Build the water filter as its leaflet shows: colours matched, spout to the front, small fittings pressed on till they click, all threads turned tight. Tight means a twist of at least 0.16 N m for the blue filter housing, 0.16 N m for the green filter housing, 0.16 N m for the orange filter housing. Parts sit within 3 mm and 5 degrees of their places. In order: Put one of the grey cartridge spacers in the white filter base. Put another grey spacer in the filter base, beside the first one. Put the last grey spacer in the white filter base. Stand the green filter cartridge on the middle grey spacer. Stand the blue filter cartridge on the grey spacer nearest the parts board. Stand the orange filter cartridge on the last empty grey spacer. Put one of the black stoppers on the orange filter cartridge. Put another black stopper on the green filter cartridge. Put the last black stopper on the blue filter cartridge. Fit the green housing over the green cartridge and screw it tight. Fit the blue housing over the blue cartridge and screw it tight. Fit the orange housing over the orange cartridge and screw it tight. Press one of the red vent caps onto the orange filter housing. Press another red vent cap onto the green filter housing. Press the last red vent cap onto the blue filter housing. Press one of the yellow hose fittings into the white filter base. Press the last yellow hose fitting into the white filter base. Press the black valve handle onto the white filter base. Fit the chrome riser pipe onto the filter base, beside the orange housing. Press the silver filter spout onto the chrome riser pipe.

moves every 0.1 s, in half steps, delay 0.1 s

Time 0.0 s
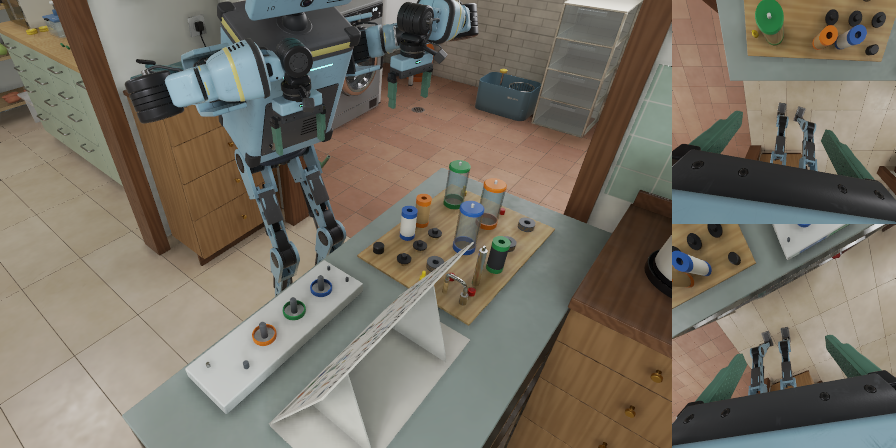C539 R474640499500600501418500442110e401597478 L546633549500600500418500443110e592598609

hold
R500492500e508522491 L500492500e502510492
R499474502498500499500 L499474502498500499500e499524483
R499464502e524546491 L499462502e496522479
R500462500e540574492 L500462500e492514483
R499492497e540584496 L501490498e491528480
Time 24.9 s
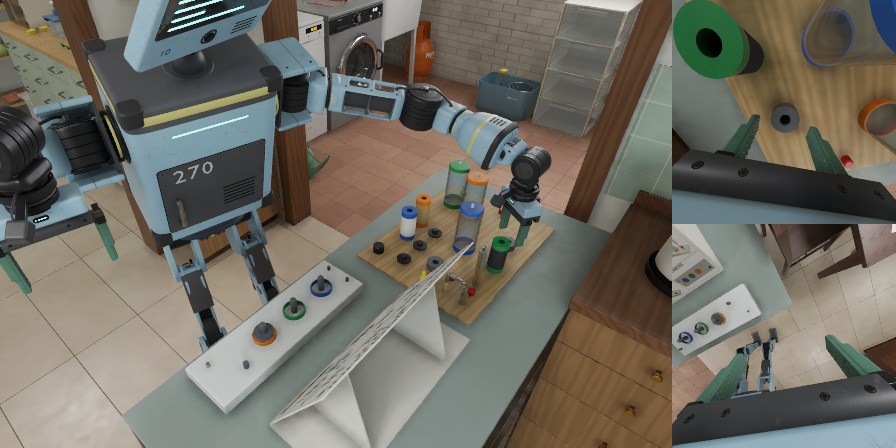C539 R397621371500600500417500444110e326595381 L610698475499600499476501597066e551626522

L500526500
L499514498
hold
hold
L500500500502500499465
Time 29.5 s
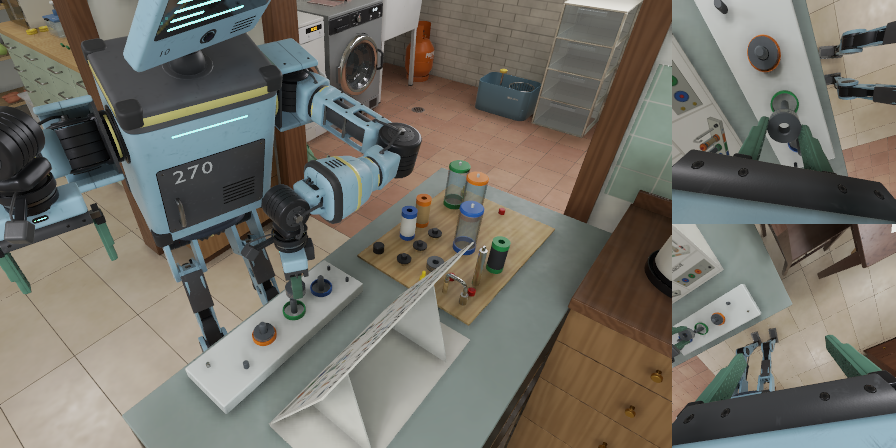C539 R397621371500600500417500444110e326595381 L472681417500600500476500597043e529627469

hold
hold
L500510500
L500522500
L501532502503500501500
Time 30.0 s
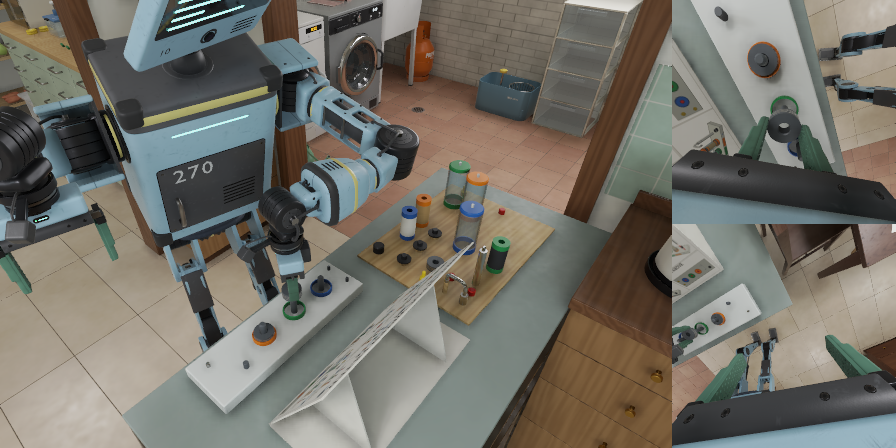C539 R397621371500600500417500444110e326595381 L471683417500600500476500597043e529628469

L500534500
L500536500500500500500
L500536500
L500538500
L500536500500500500513
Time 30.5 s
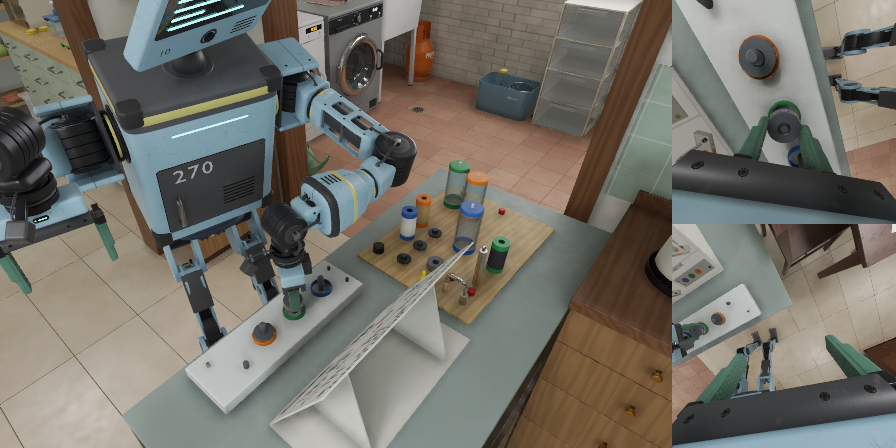C539 R397621371500600500417500444110e326595381 L471692417500600501476499597043e528633469

L500522500
hold
hold
hold
hold
L507474503500494500500
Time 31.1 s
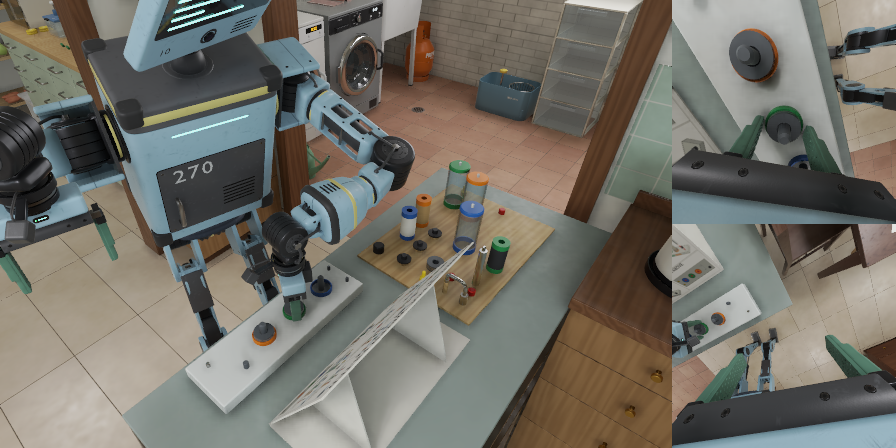C539 R397621371500600500417500444110e326595381 L471697417500600501476499597056e527636470

L517448508500486500511
L545438520500478500500
L571448534500470500500e553466554
L588468542500464500500
L597490543500462500500
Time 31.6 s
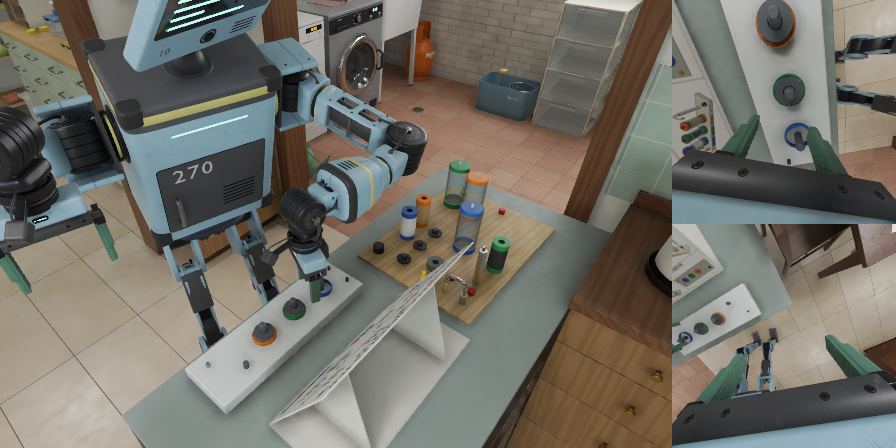C539 R397621371500600501417500444110e326595381 L482685422500600500458500591067e534630476

L599504547501462502500
L599508547500462500500
L599512547500462500500
L598512545500462500500e528490585
L598512545502462499500
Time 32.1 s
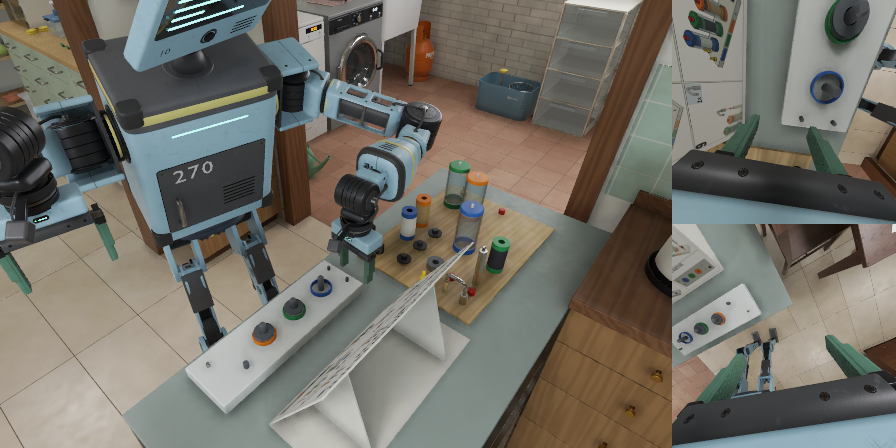C539 R397621371500600501417500444110e326595381 L509686434499600500429499570067e547629500

L599510544502462499500
L599512547500462500500
L598510545499464498500
L599512547500462500500
L601512546500462500500
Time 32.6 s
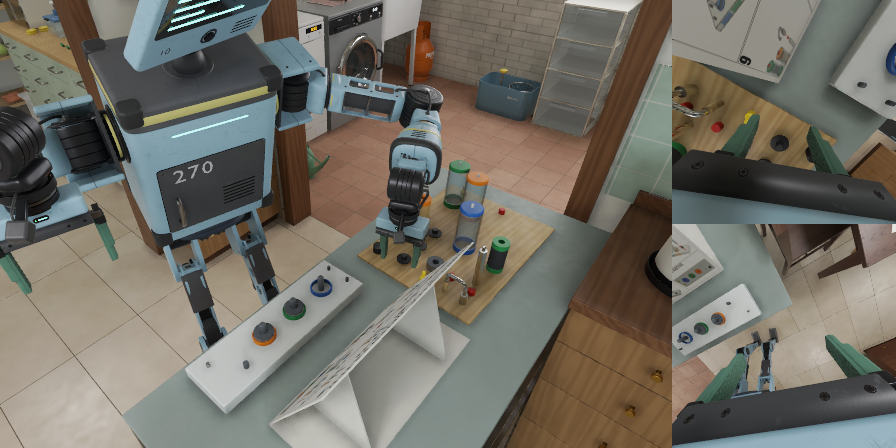C539 R397621371500600500417500444110e326595381 L535689446499600500409499542067e551626520

L598514545502462499500e501488548
L591518542502464499500e500490539
L566528530499474498500e498500523
L536534517499484498500
L513524505
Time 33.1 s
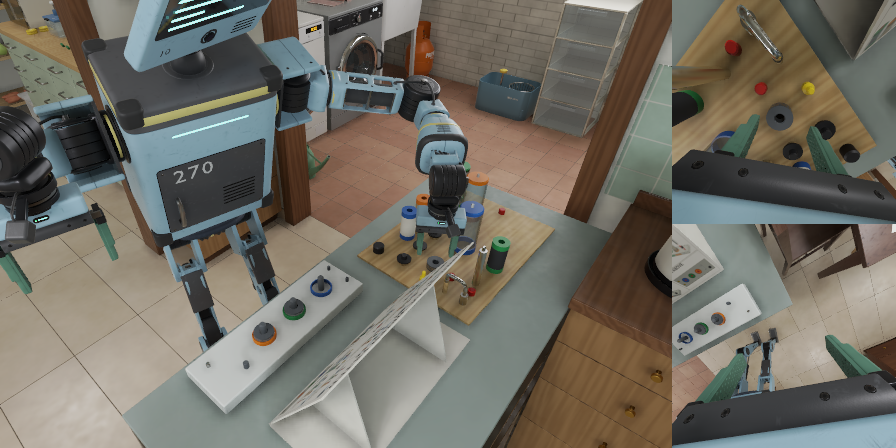C539 R397621371500600500417500444110e326595381 L557695456499600500401499513067e551625532

L503508501500498500500
hold
hold
L500514500
L498528501
L498532501
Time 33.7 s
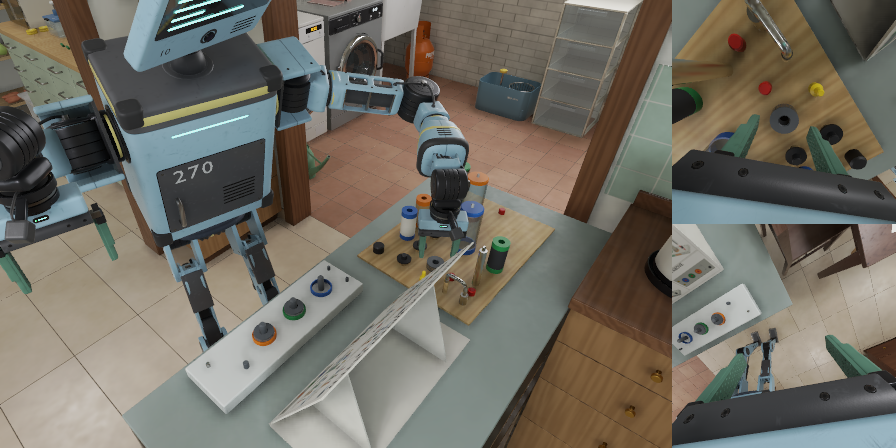C539 R397621371500600500417500444110e326595381 L558698457499600500401499511067e551626532

L500526500
L498516501
hold
hold
L502498499501500497465
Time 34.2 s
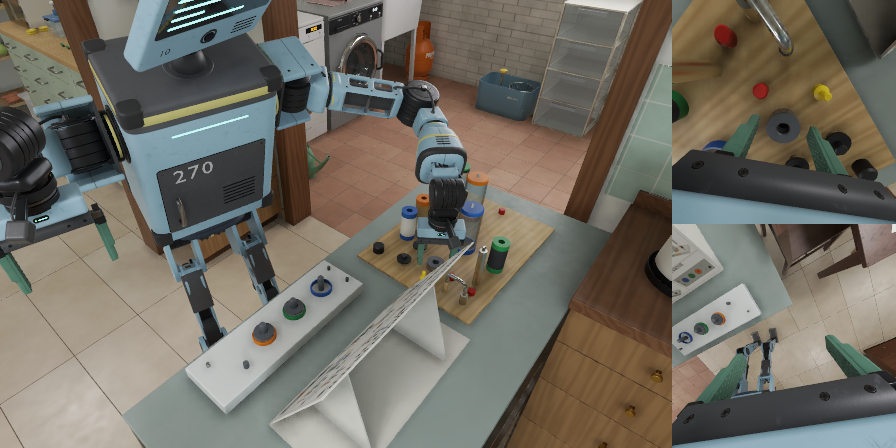C539 R397621371500600500417500444110e326595381 L558703457499600500401499511067e550628532

hold
L500500500500500500500
hold
hold
hold
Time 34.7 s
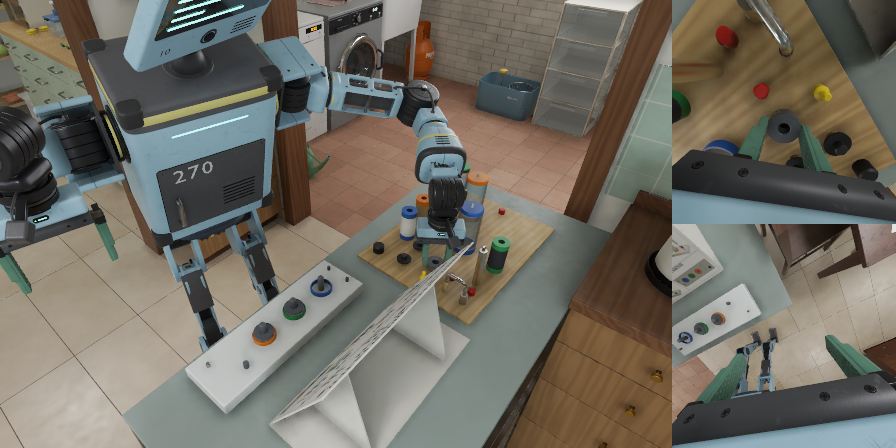C539 R397621371500600500417500444110e326595381 L558703457500600500401500511043e550628532

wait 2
L500476500
L496450498
L477430491
L451432485
L428448476e503486483
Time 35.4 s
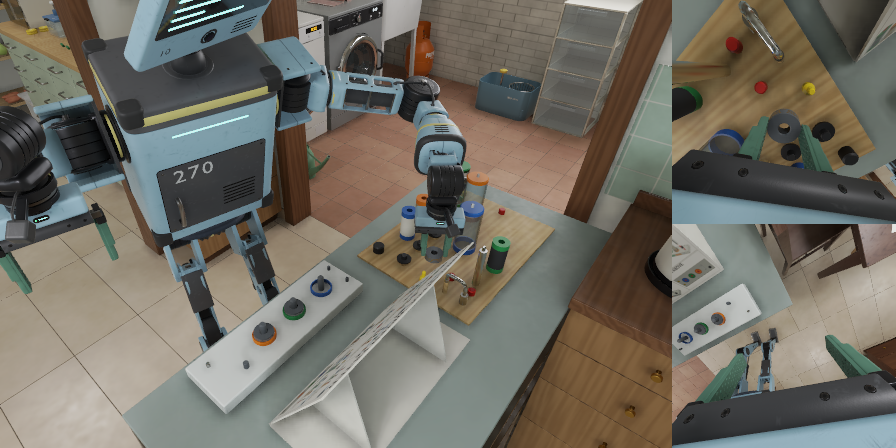C539 R397621371500600500417500444110e326595381 L555692456500600500401500511043e551625533

L413472471e503494469
L405486470e502502460
L402492469
L404490468
L404492468
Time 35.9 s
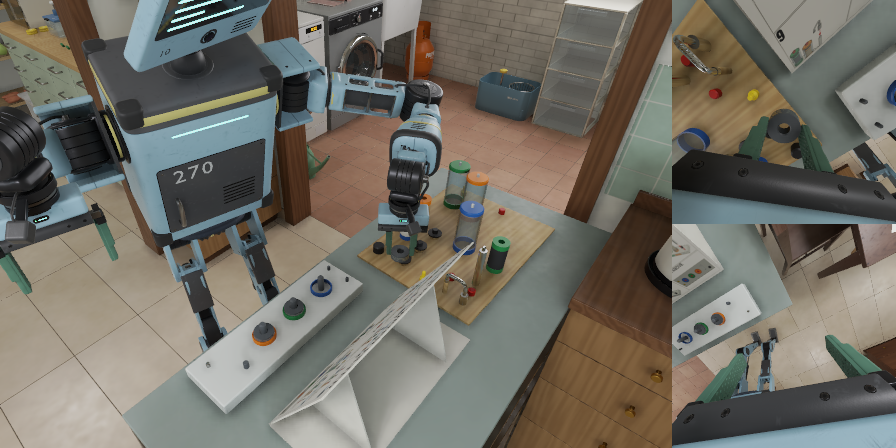C539 R397621371500600500417500444110e326595381 L531686448500600500401500511043e551625524

L404492468
L404492468
L405492470e486506425
L405492470
L404490468
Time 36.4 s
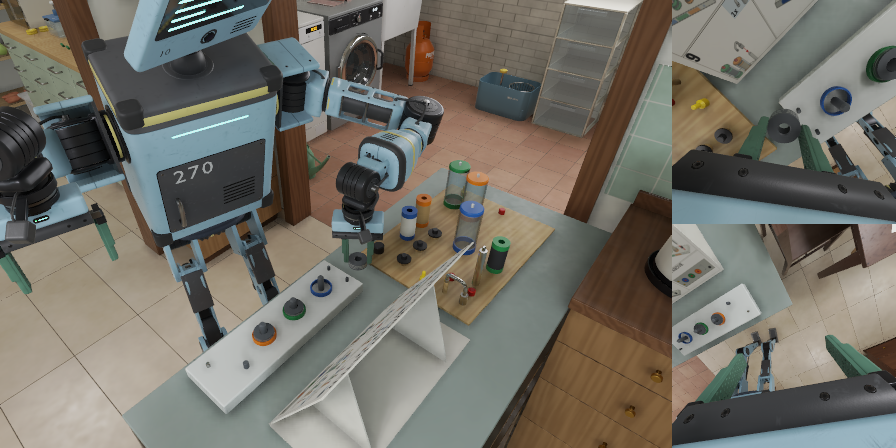C539 R397621371500600500417500444110e326595381 L505683440500600500401500511043e549628507

L408492468
L426494475
L448496484
L476498492
hold
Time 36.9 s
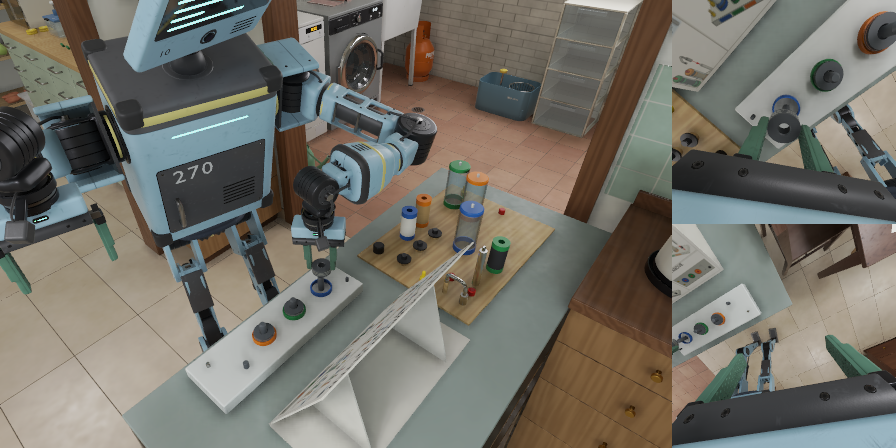C539 R397621371500600500417500444110e326595381 L486682434500600500401500511043e542631488

hold
L500500500
L500502500
L500512500
L502522499
L502530499
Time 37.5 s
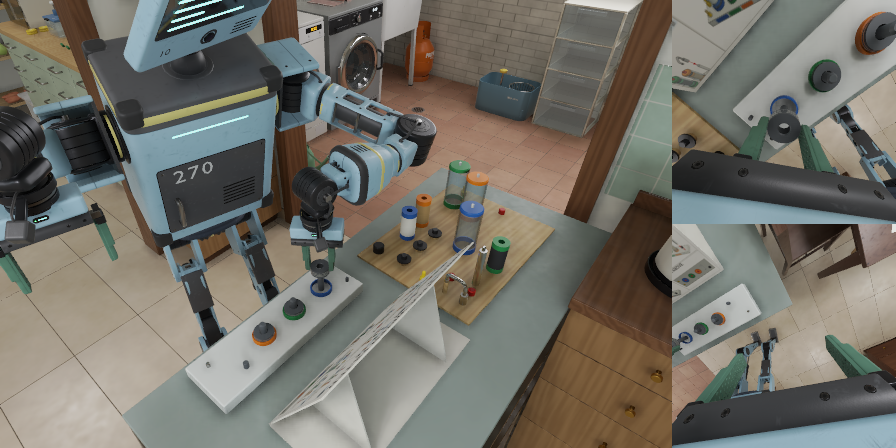C539 R397621371500600500417500444110e326595381 L486683434500600501401500511043e541631488

L500536500
L500538500e498512504
L500536500
L500536500
L500536500501500502512
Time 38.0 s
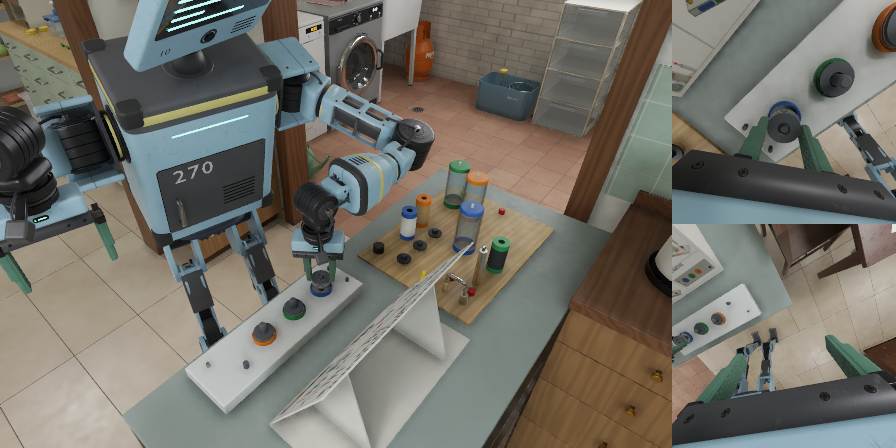C539 R397621371500600500417500444110e326595381 L486692433500600500401500511043e541635488

L500522500
hold
hold
hold
hold
L504474499
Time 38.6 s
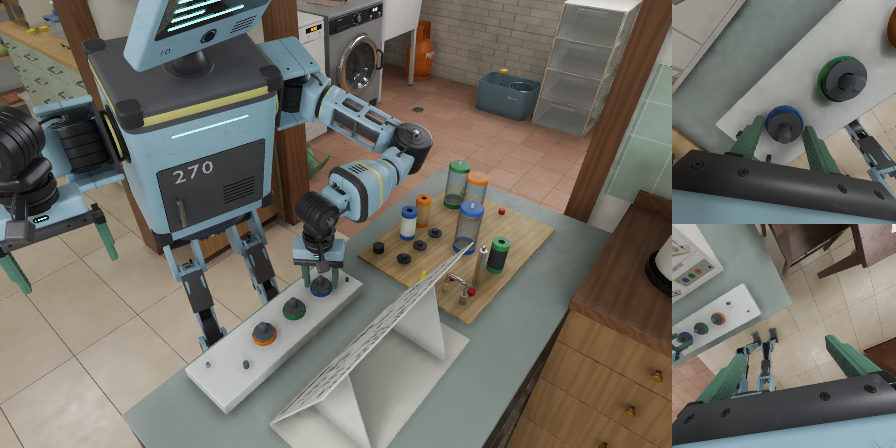C539 R397621371500600500417500444110e326595381 L486697434499600501401499511055e540638489

L513444501500500500510
L533424507
L554422512
L575434515
L590450519500500500500
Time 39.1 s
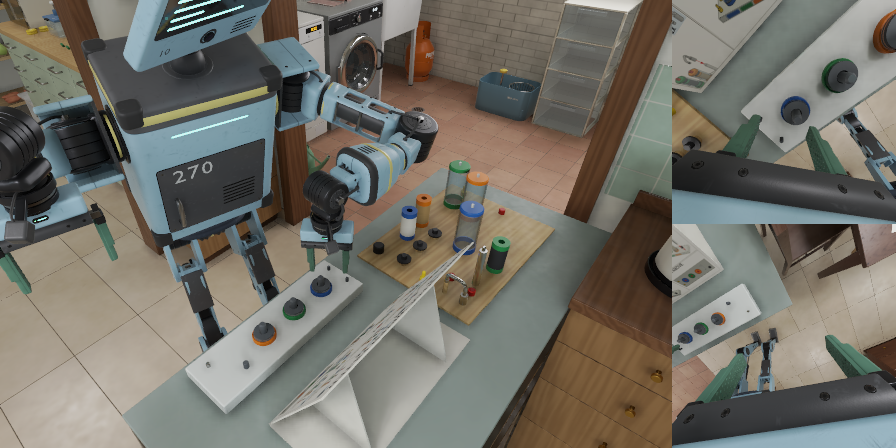C539 R397621371500600500417500444110e326595381 L492682435499600501401499511065e544630493

L600466520e528466570
L604476519
L605486521
L605490521
L605494521
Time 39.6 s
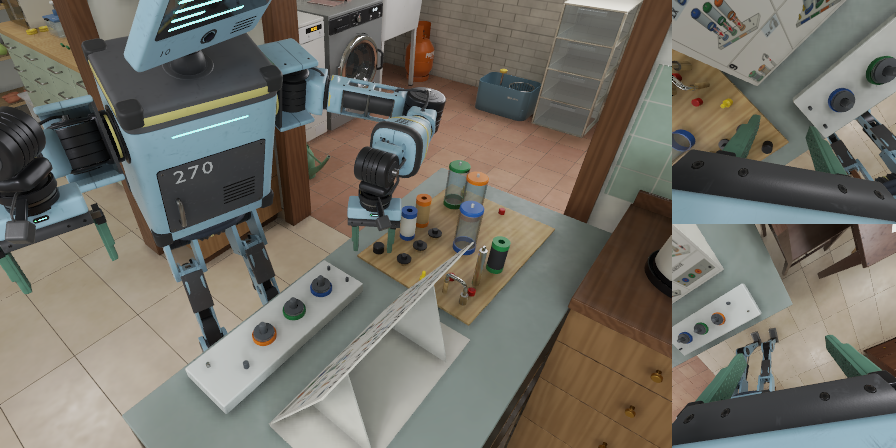C539 R397621371500600501417500444110e326595381 L519673440499600500401499511065e550623511

L605494521
L607494522
L607494522
L607494520e502486525
L607492520e501486516
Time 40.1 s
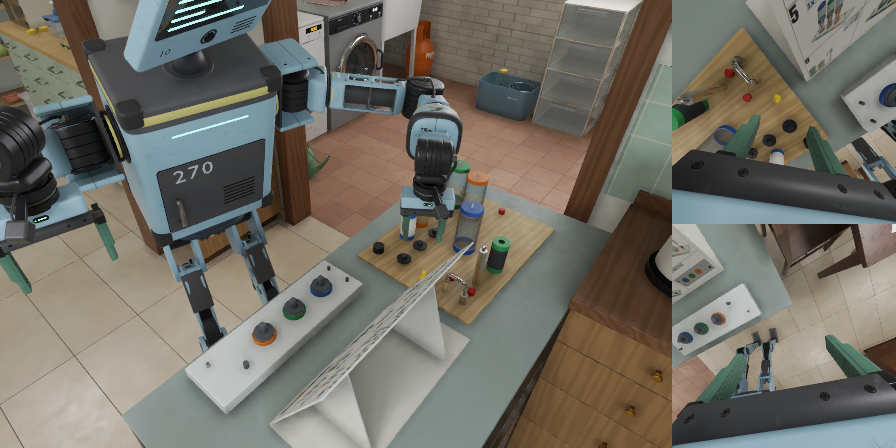C539 R397621371500600500417500444110e326595381 L547671446499600500401499511065e552621523

L607492520e501490512
L605494521
L605496521
L605496521499500498500
L603514520
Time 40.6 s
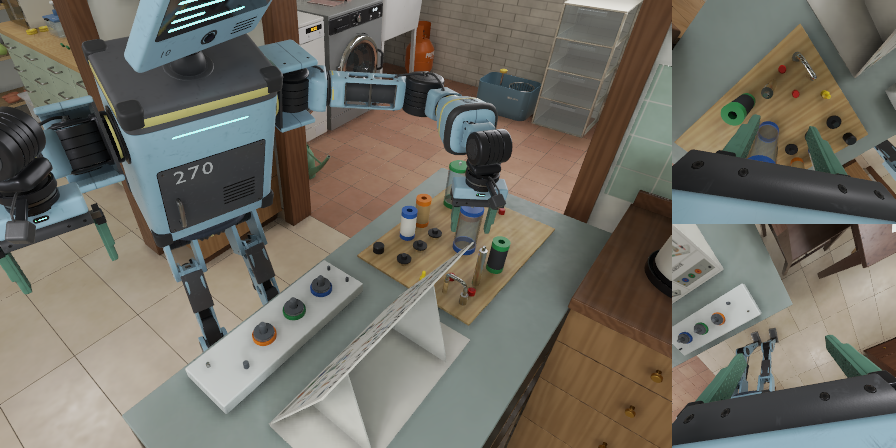C539 R397621371500600500417500444110e326595381 L576670451498600500401498511065e552618524

L594530518
L561542512
L529544504
L507528500
hold
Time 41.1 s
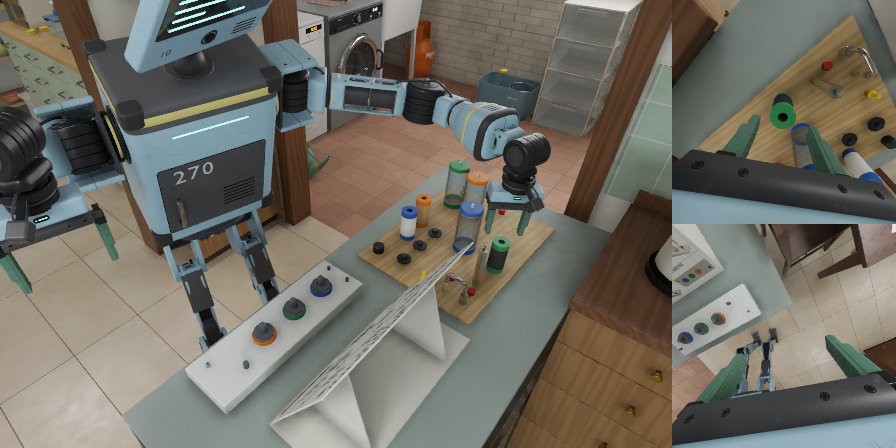C539 R397621371500600500417500444110e326595381 L596677455498600499401499511065e552621518

L500500500
hold
L500506500
L499530498
L499552498e497514495
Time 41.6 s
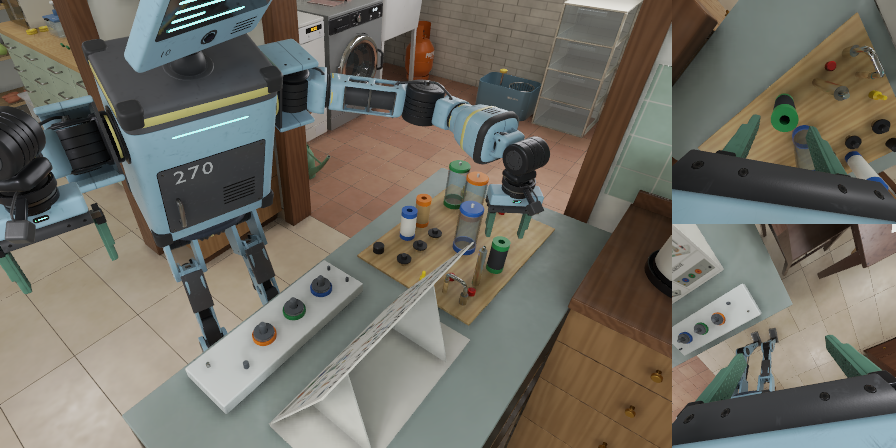C539 R397621371500600500417500444110e326595381 L596679455499600499401499511065e552622518

L499558498
L502546499
L500528500
hold
L500500500499500498500
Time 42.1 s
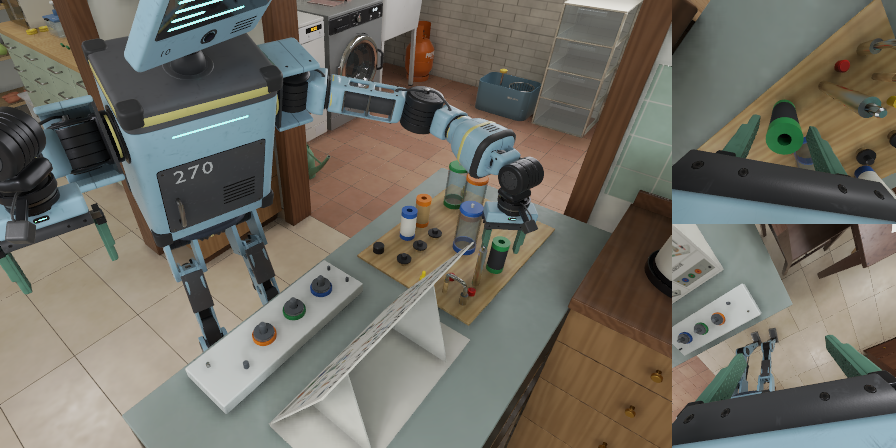C539 R397621371500600501417500444110e326595381 L596691454499600499401499511065e551626517

L500500500499500498465
hold
hold
hold
hold
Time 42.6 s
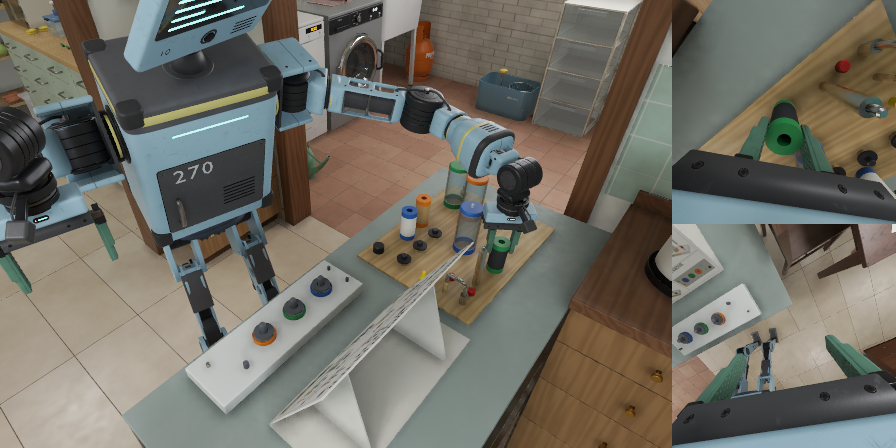C539 R397621371500600500417500444110e326595381 L596691454500600499401500511041e551626517

hold
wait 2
L500472500
L500444500
L499416498
L496402498
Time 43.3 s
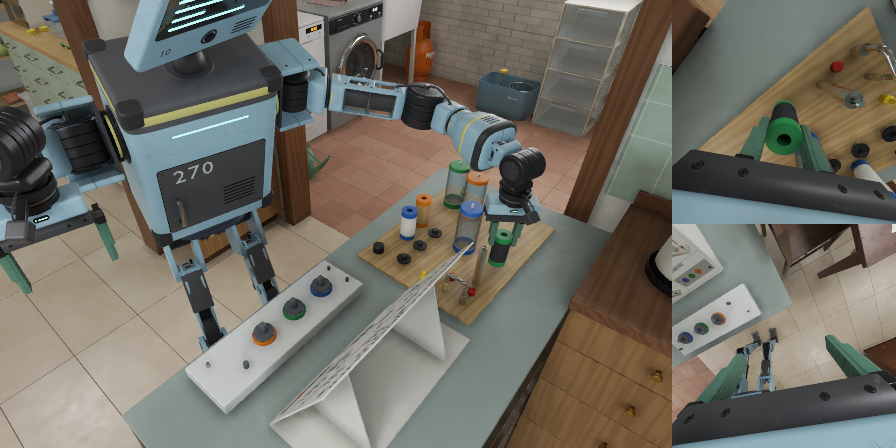C539 R397621371500600500417500444110e326595381 L596683454500600499401500511040e551623518

L488394496
L473402492e503458505
L448418484
L427434477
L410460474
